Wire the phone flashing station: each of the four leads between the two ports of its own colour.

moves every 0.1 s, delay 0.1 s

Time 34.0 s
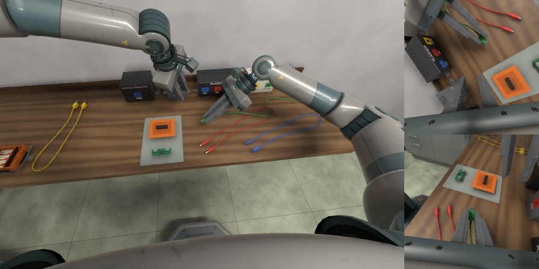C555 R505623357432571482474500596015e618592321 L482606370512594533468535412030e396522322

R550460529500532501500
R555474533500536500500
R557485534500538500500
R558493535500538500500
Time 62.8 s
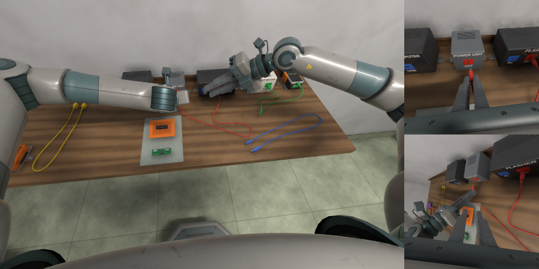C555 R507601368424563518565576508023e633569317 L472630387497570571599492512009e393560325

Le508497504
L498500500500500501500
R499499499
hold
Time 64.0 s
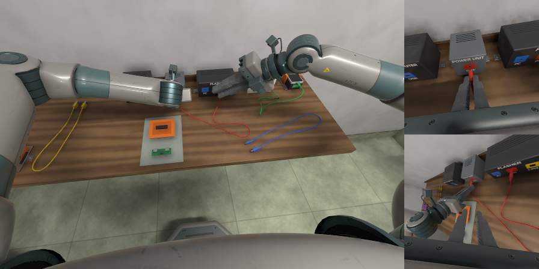C555 R513599364427565522568573508023e638566313 L471632392491571570599500512009e397558327

L499499504
L499499505
L499499505
L499499506
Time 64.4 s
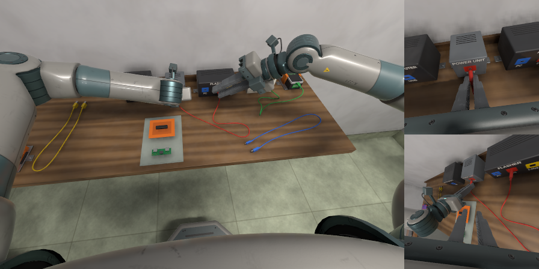C555 R512599364427565522568573508023e638566313 L471632394491571570599500512009e398558327

L499499507
L499499509
L498499510
L498499510
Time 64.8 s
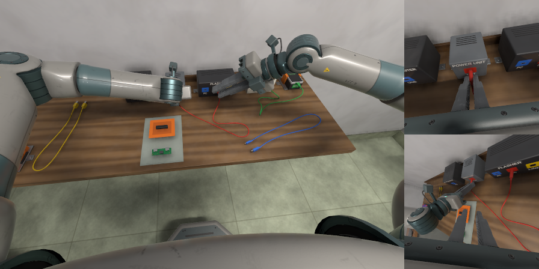C555 R512599364427565522568573508023e638566314 L470632396491572569599500512009e398558328

L498499510e502498501
L498499511
L498499510
L499499504
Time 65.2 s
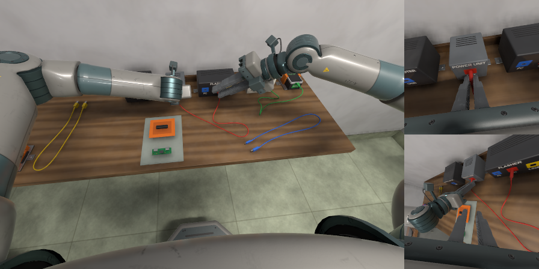C555 R512599365427565522568573508023e638566314 L470632397491572569599501512009e398558328

L500499499
L500499497
hold
hold
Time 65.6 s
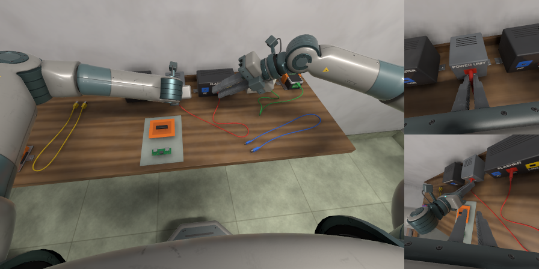C555 R512599365427565522568573508023e638566313 L470632396491572569599500512009e398558327

hold
hold
hold
L500499498500501500513
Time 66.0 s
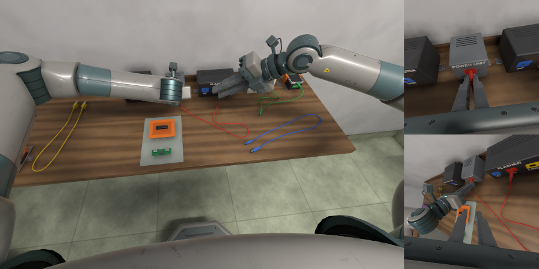C555 R512599364427565522568573508023e638566313 L470632396491571570599500512009e398558327

hold
hold
hold
R501500498500496498518 L499496497
